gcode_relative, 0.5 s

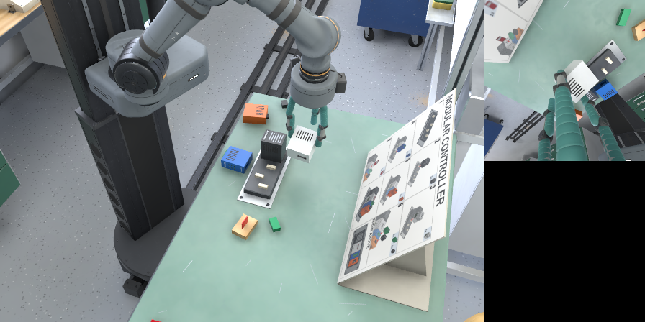R 494 189 132, -7 10 -99, 32 -94 -12, 67. Camera 981 -504 934, -49 47 -74, 71 71 -3

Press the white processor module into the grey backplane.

G91 G1 X-21.3 Y-43.5 Z25.9 A33.1 B11.5 C5.3 S28.4
